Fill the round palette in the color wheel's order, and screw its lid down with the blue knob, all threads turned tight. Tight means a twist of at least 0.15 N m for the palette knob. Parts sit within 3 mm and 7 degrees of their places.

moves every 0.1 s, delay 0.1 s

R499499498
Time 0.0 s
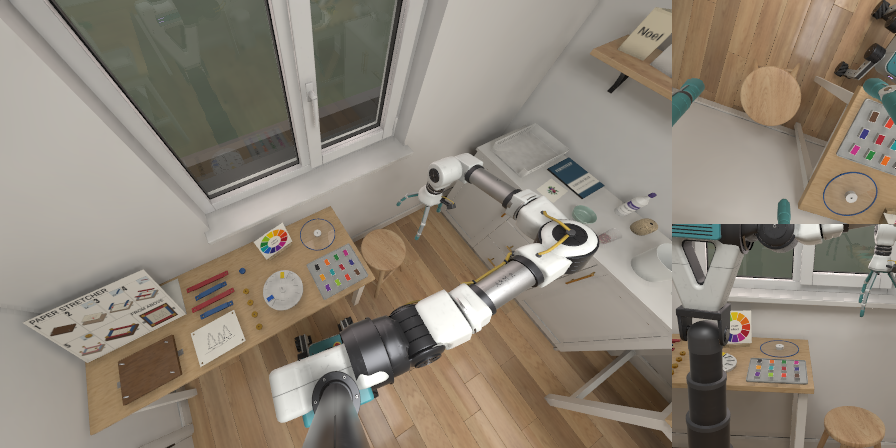C562 R583730384500600500406500467175t500404700i583548700m417548700e624631309

R497501497500498500500t500506500i495497500m505497500
R493504494500494500500t500512500i490494500m510494500
R487508491500489500500t500512500i490494500m510494500
R482512489500484500500t500511500i491495500m509495500
R479515487500481500500t500511500i490495500m510495500
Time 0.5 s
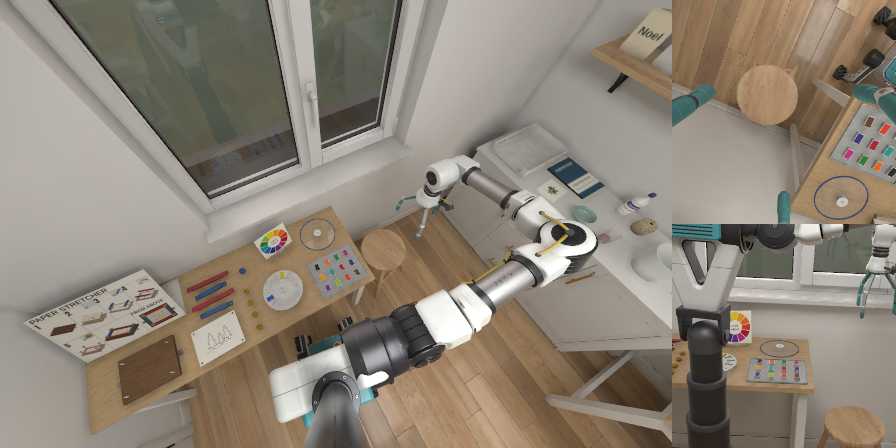C562 R580733382500600500410500457151t500418700i571541700m429541700e623631309

R478516487500479500500t500511500i491495500m509495500
R478517486500479500500t500511500i491495500m509495500
R477516486501479500500t500511500i491494500m509494500
R478516486501480500500t500511500i491494500m509494500
R480514487500481500500t500511500i490494500m510494500
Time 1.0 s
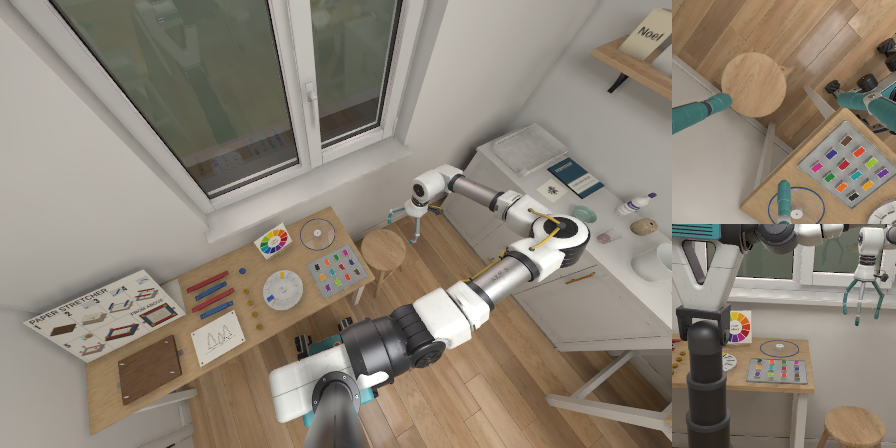C562 R571741376500600500428500431115t500437700i556532700m444532700e621631313

R485511490500486501500t500511500i490495500m510495500
Rt500511500i490495500m510495500
Rt500512500i490494500m510494500
Rt500512500i490494500m510494500
R499499498t500512500i490494500m510494500
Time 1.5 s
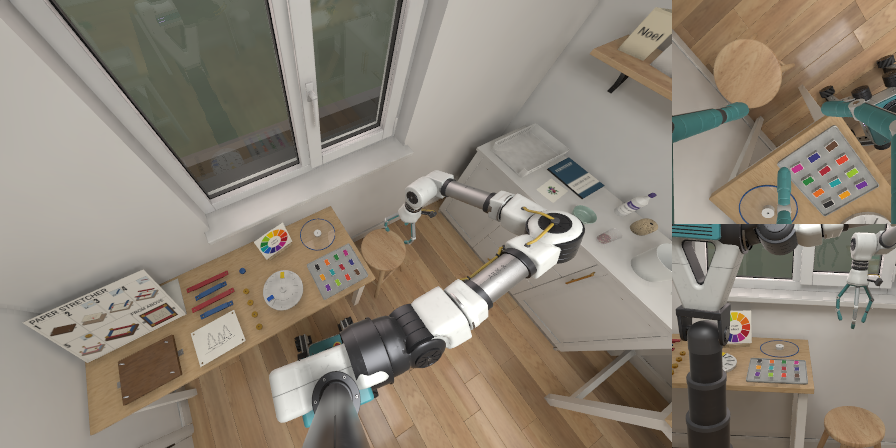C562 R567744374500600500437500423079t500456700i540523700m460523700e620631315

Rt500512500i489494500m510494500
Rt500512500i489494500m511494500
R499498498t500512500i489494500m511494500
R499497497t500506500i490494500m510494500
Rt500504500i495497500m505497500
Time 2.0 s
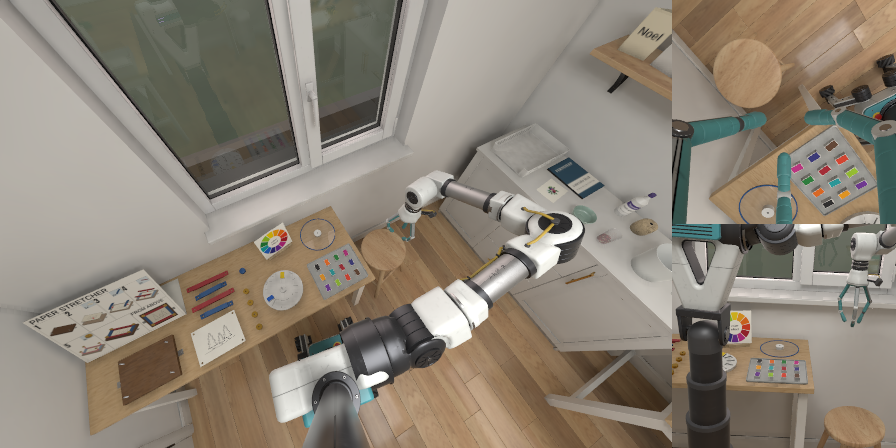C562 R567744374499600500437500423041t500475700i524514700m476514700e621631315

Rt500503499i498498499m502498499
Rt500508498i493496498m507496498
Rt500501500i499499500m501499500
Rt500498501
Ri503502501 B500501500
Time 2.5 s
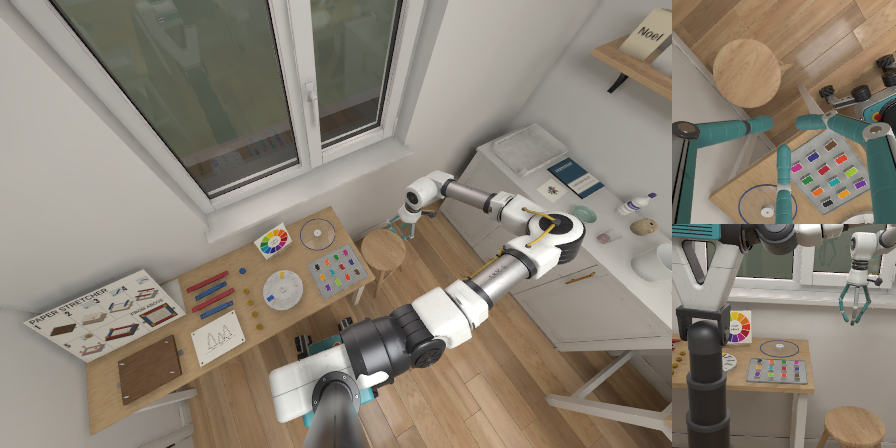C562 R567744374499600500437500423032t500478699i519511699m480511699e621631314

Rm499501500 B501509500
B502523500
R496498498500500499500 B503538499
B504551499
B505558500
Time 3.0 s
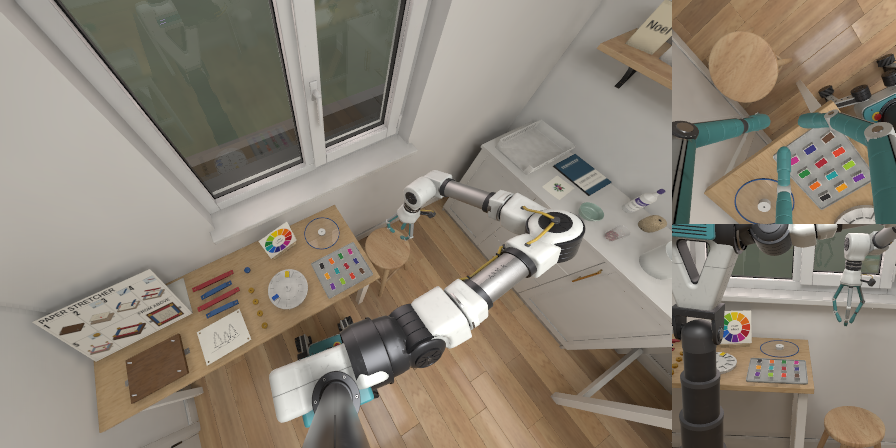C562 R562744372499600500437499423034t500477700i520512700m480512699e613629314

R493496497 B506560500
B505557500
B505550499
B504538499
B502524500
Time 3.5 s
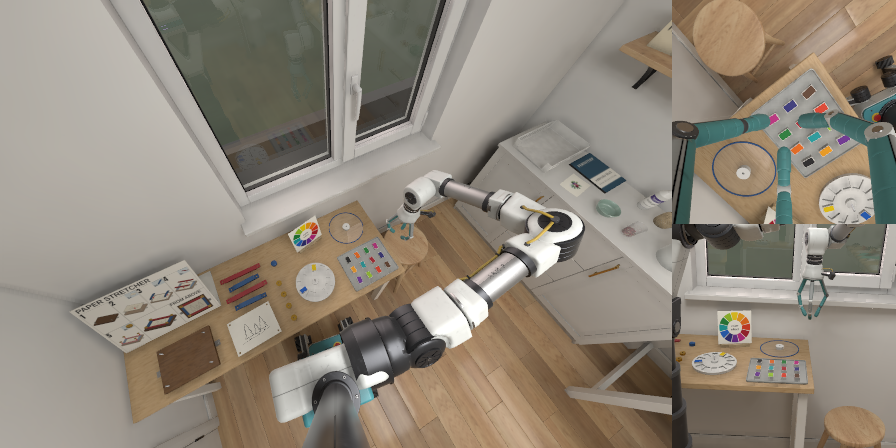C561 R569743375501600500437501423034t500477700i520512700m479512699e624631316

hold
hold
hold
hold
hold
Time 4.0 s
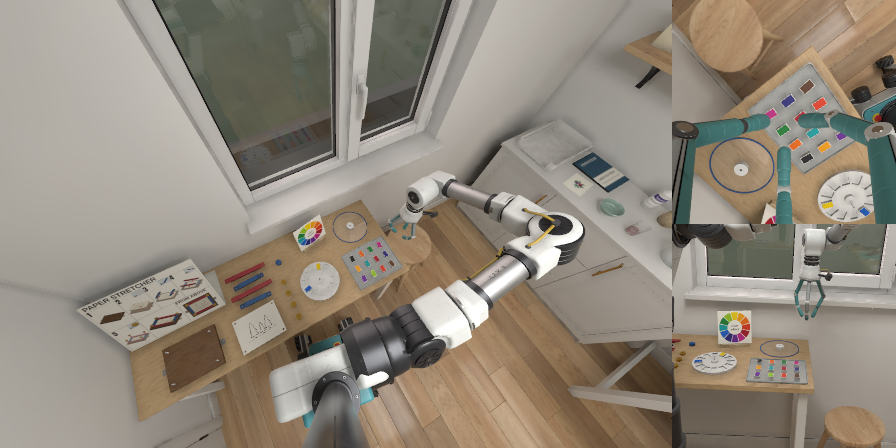C562 R568744374499600500436499423034t500477700i520512700m479512699e621632314

hold
hold
hold
hold
hold
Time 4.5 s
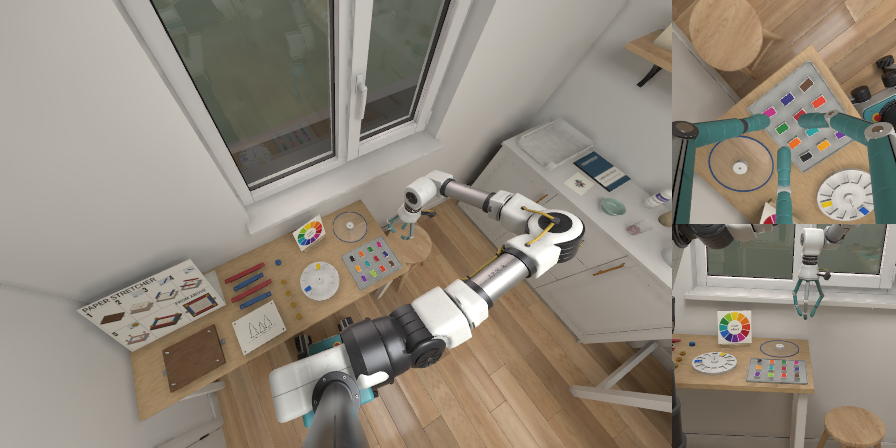C562 R567743374500600500437500423034t500477700i520512700m479512699e621630315

hold
B500500500
R501499498
R503500498
R506501498501499500500e504505495
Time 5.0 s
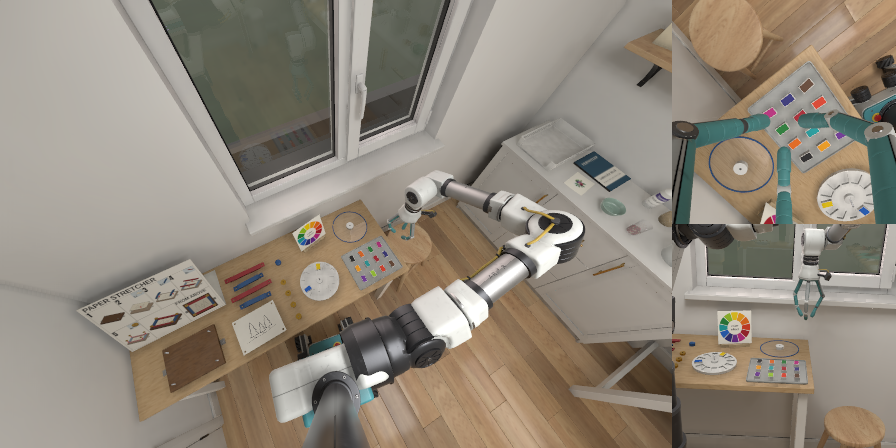C562 R567744374500600500437500423034t500477700i520512700m479512699e621631314

R510502498501498500500e506505492
R513503498
R515506497501498500500
R517508497501497500500e508512490
R518510496501496500500e509512488
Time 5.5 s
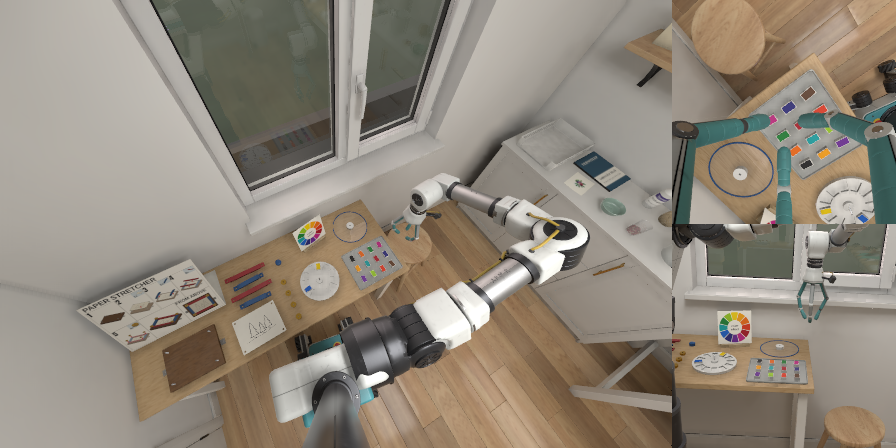C562 R573746374500600501439501421034t500477700i520512700m479512699e624634310

R518512495500495500500e509513488
R517515493500495501500e509518488
R516518493500494501500e510521487
R514521492500492501500e510524487
R510523491500491501500e509525488
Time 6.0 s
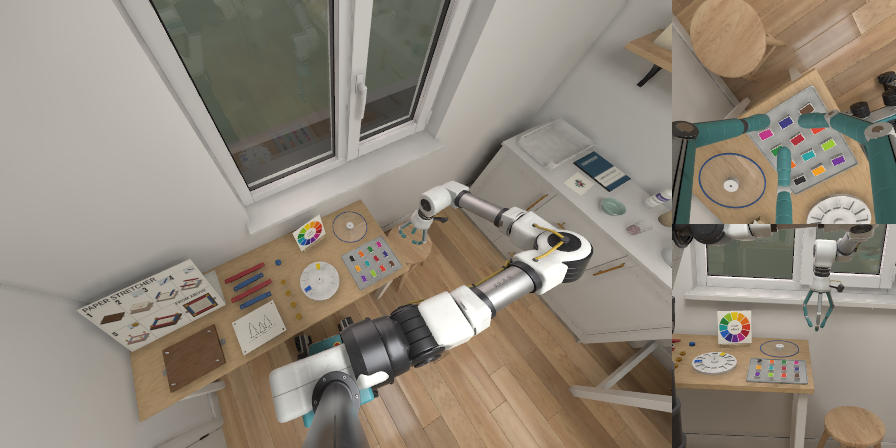C562 R581754371498600501446500416034t500477700i520512700m479512699e628640305

R507526491500490502500e507526490
R502527491500489502500e505526493
R497529492500487502500e503528497
R493529492500485502500
R488530493499484502500
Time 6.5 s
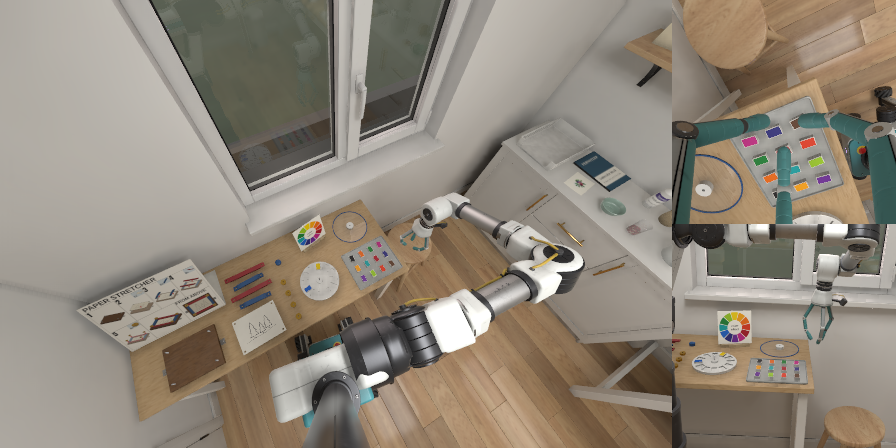C561 R581766368495600500462498408034t500477700i520512700m479512699e629651303

R485529494499483502500
R482528496500482502500e495528509
R480527497501481501500e493522512
R477525500501480501500e491519515
R475525501501478501500e489520518
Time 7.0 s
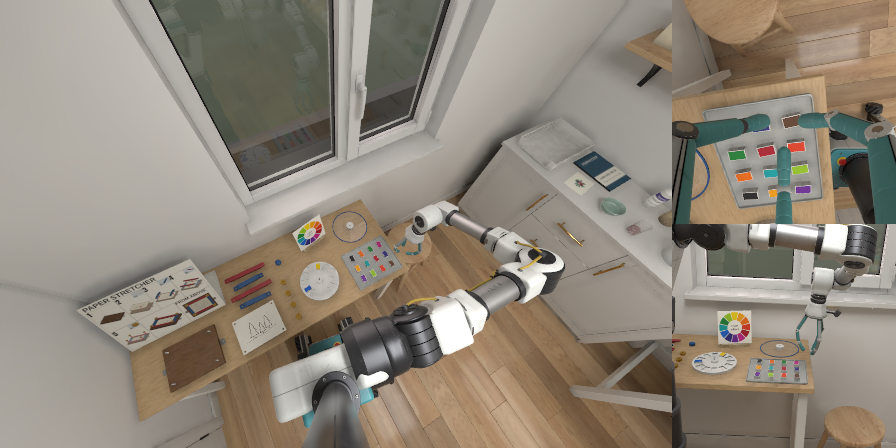C561 R574778367492600498487497401034t500477700i520512700m479512699e627663306

R476522502501478500500e488517519
R479518503502480499500e488514518
R481514504502481499500e488510518
R482512505502481498500e488507518
R484509506502482498500e488505518
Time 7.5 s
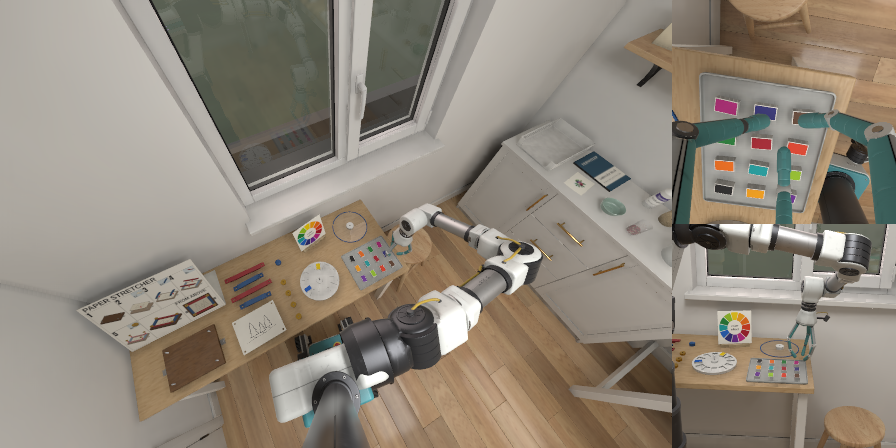C562 R566787369494600497519498402034t500477700i520512700m479512699e622669314

R486507506502483498500e489504516
R489505506502485497500e490501515
R491503506502487497500e491500513
R493502506502489497500e492500511
R495501505501490498500e493498510
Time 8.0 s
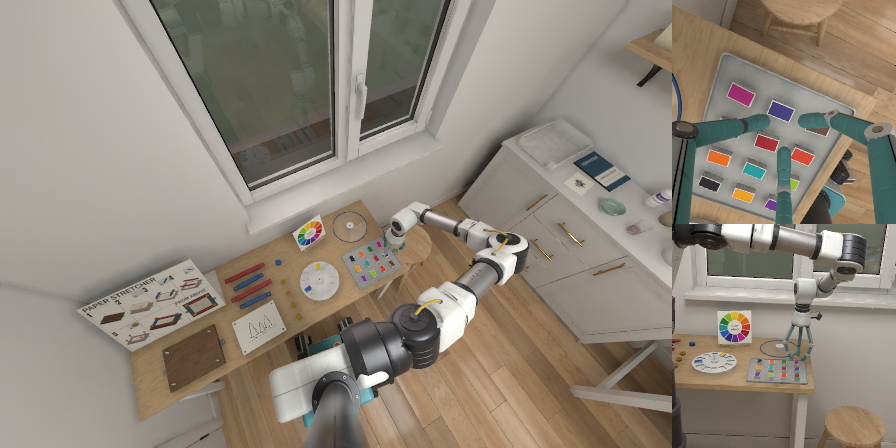C562 R561790372498600499540500408034t500477700i520512700m479512699e618669321

R496501503501492498500
R497499503501495499500
R498499501501497499500
hold
hold
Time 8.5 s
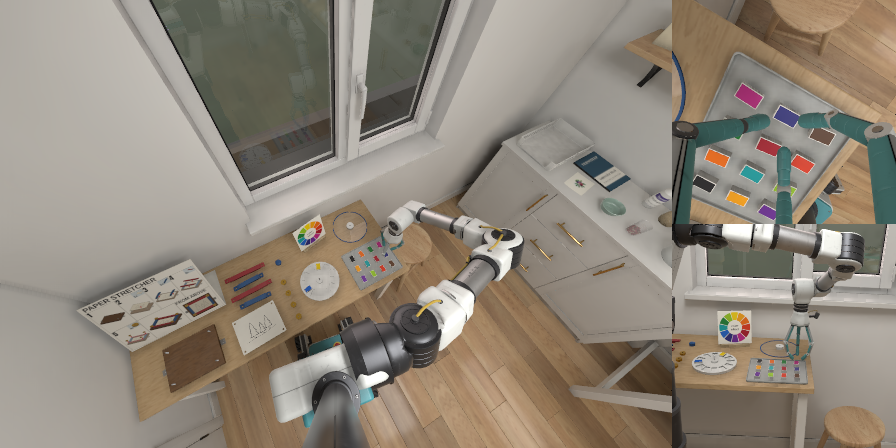C562 R561790374500600500547500412034t500477700i520512700m479512699e616669323

hold
R499508499
R499518499
R499526498
R500527498500499500500
R500525498
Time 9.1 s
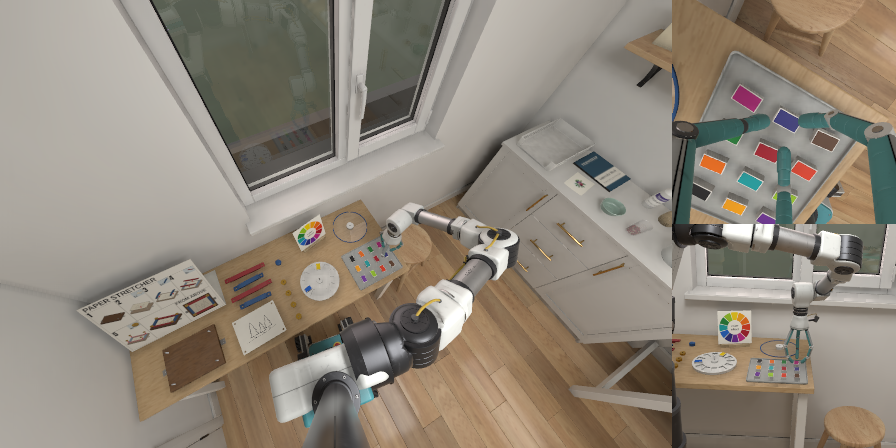C562 R561797374500600500548500412034t500477700i520512700m479512699e614672325

R500522498
R499515499
hold
hold
hold
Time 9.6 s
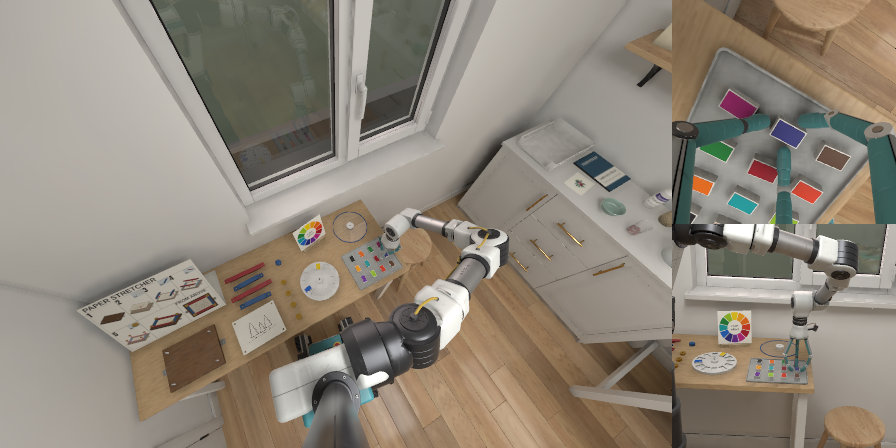C562 R561805373500600500548500412034t500477700i520512700m479512699e612676326

Rt500503500i498499500m502499500
Rt500506500i496497500m504498500
Ri496497500
Rt500504500i496498500m504498500
Rt500503499i497498499m503498499
Rt500508497i490495497m509495497
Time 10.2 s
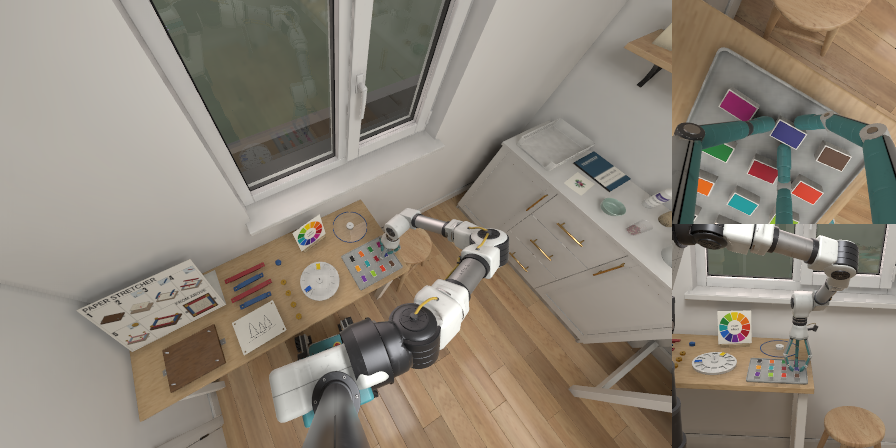C562 R561805373500600500548500412024t500483700i517509700m483510700e612676326

R499497498500501500500t500513495i484491494m515491494
R496487497500502500500t500512496i483491494m516491494
R490476493500504500500i483491493m517491494
R474474485500508500500t500505498i482493493m517494494e501491502
R457479475500512500500t500502500i486497495m514498496e495497507
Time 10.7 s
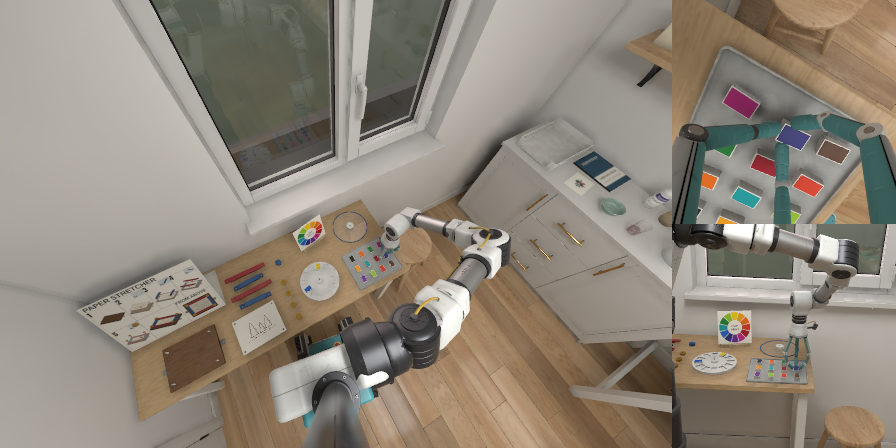C562 R559800372500600500546500411015t500491697i515506699m485506698e613673326

R445489468500515500500t500499501i490500497m510501498e487505513
R441494466500517500500t500498501e482510516
R440497465499517500500t500498501i490501498m509501498e477513519
R439498465499517500500t500499500i494499498m506498498
R440499465500517500500t500495502i499502501m501501501
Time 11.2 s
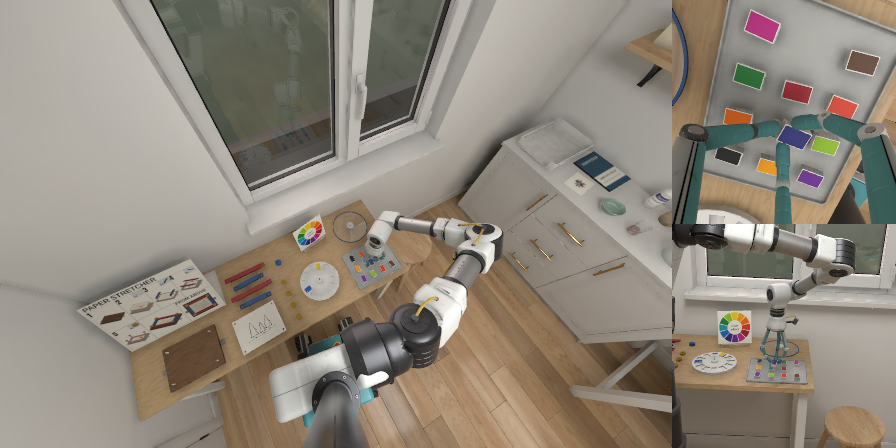C562 R535796359500600500524500403018t500488698i515507699m485508699e604677333

R440499465500517500500
R450499470500515500500m502501501
R469499480t500499500i497500500m503500500
hold
Ri496500500m504500499
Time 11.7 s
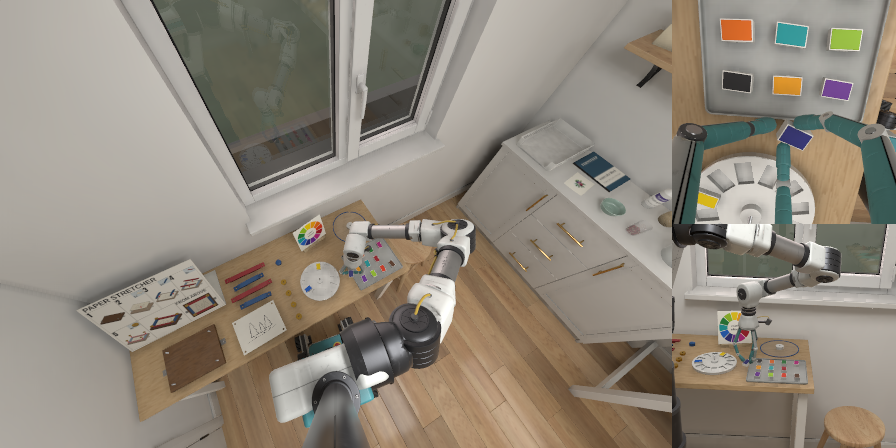C562 R515796347500600500504500400023t500484700i516509700m484509701e595684339

Ri496500499
R500499499
Ri495499498m505499498
hold
R499500497i495499498
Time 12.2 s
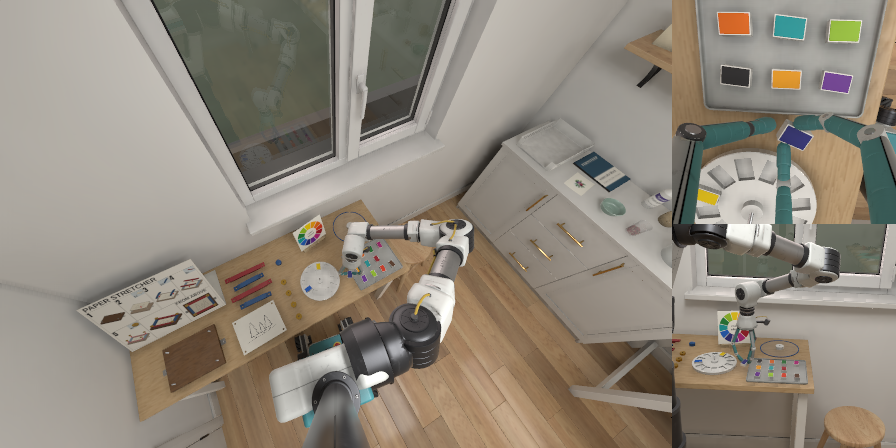C562 R515796347500600500503500400022t500484700i516509700m484509700e594684339

R497504492m505499498
R495510486i494498498m506499498
R493516481
R493520481
R494519486i493499499m506499499
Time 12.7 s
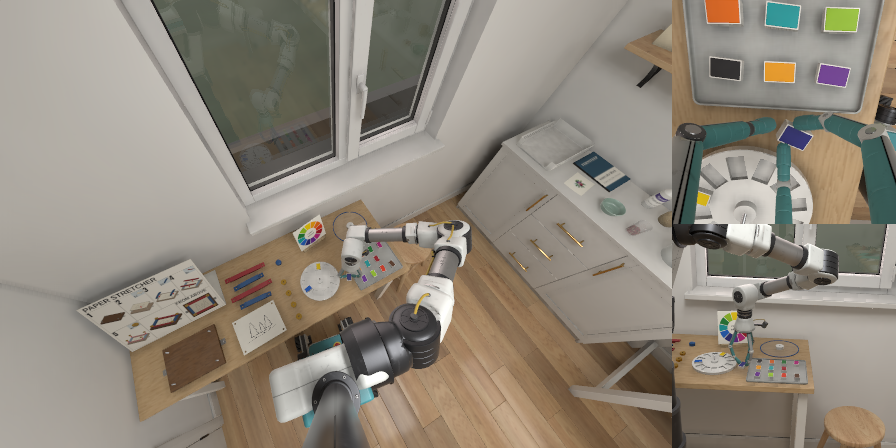C562 R514800343500600500504500400022t500484700i516508700m485509699e592688339

R497515492
R498508497m507499499
R499503498i493499498
hold
Ri492499498m508499498
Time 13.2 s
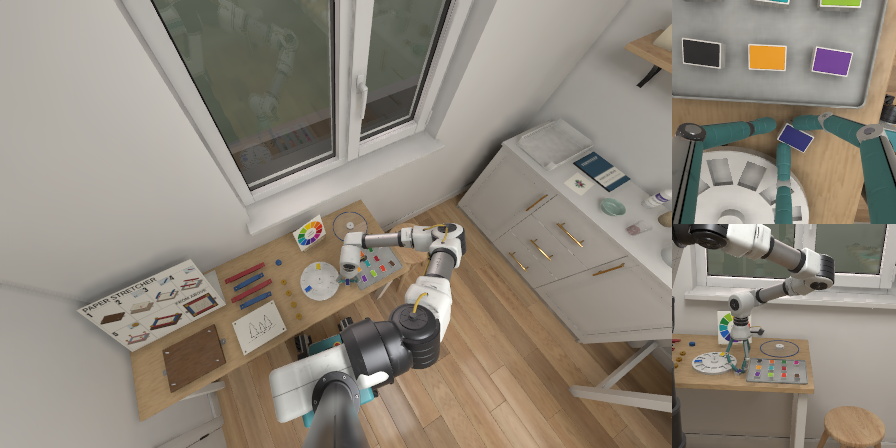C562 R513806340500600500504500400022t500484700i515508700m485509700e591690339

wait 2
Rt500499500m507499498
Rt500493500i498503498m502502498
Rt500493500i499504498m501503498
Ri500504498m500503498
Ri501502499m499502499
hold
Ri501500500m498501500
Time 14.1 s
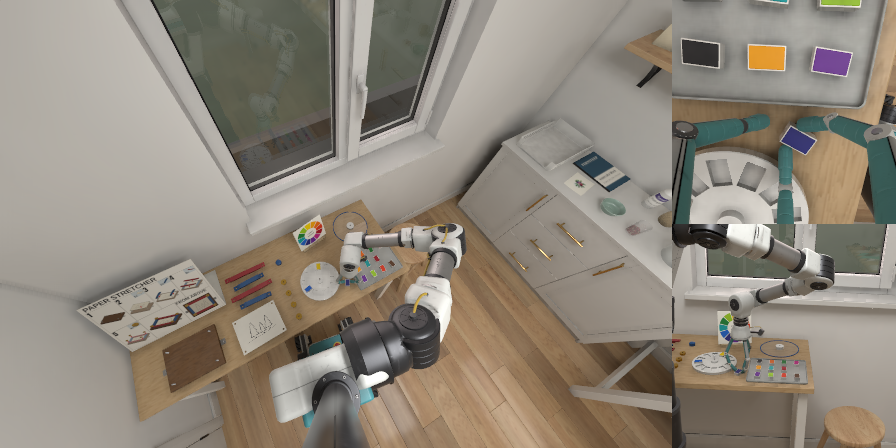C562 R513806340500600500503500400031t500476700i517513698m483512698e591690339

R499499495i503499501m497500501
R500499491
R500499491
R500498494m499500501
hold
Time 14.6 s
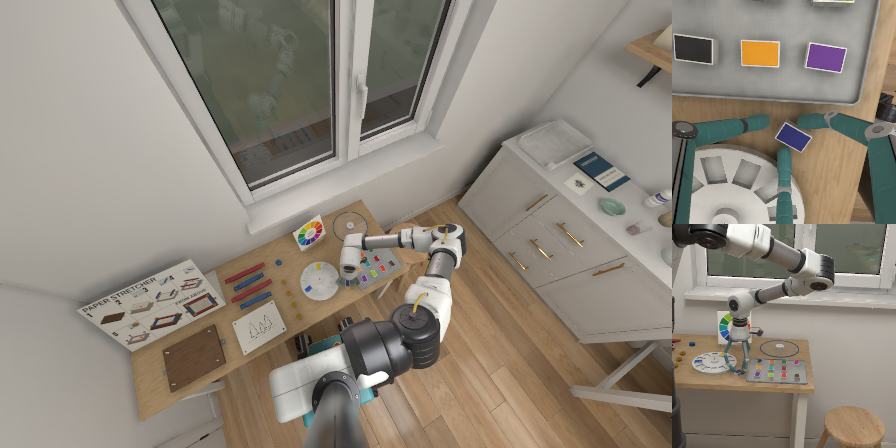C562 R513806338500600500503500400034t500476700i520512699m480512699e591691339

hold
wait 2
R499499497501501500500
R499499496501502500500
R499499495500502500500
hold
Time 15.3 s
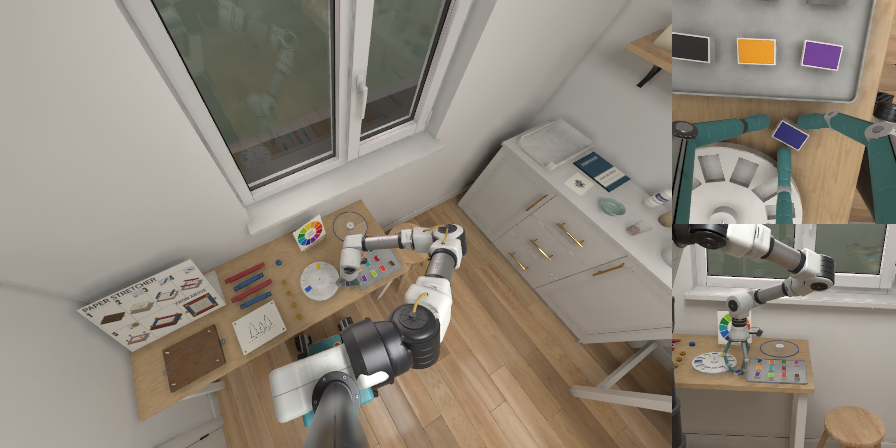C562 R513806337500600500502500400034t500476700i520512699m479512700e591691338

hold
R500499499
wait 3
Rt500505500i497498501m505497500
hold
Rt500505500i496498500m505497500
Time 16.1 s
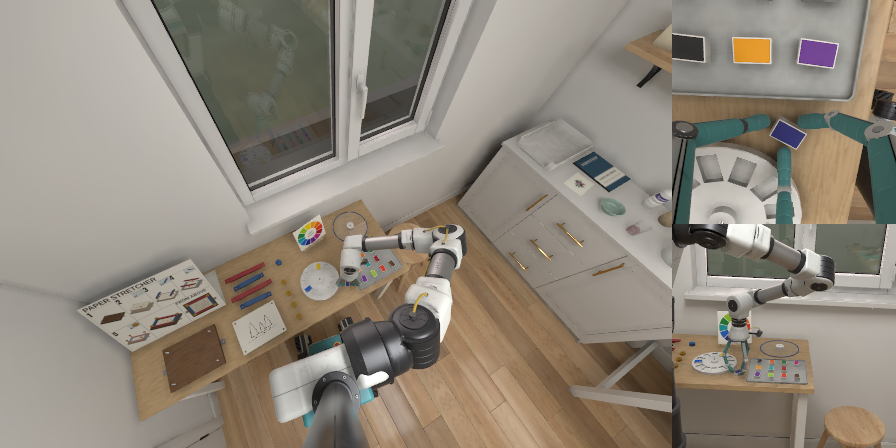C562 R513806337500600500501500400030t500479700i519511700m482511700e591691338

Rt500502499i497498499m503498499
Rt500507498i491495497m508495497
Rt500511496i485491494m515491494
Rt500513496i482490494m517490494
Ri483491494m517491494
